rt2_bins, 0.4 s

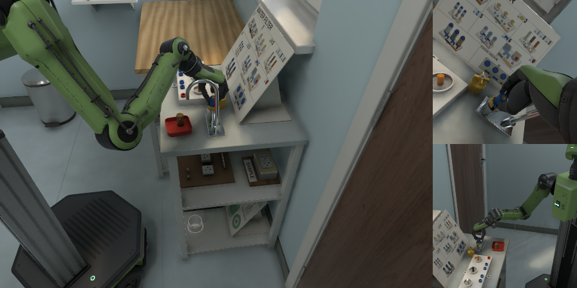R 482 -348 93, 5 -5 -100, 78 -62 7, 17, tips 15 29 124, 23 62 126, 6 60 124, -10 43 55. Base. Camera -195 -845 664, 59 42 -68, 59 -81 1

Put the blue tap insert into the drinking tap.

0 128 130 133 128 127 129 191 127 112 132 129 140 131 128 136 130 128 128 128 128 128 128
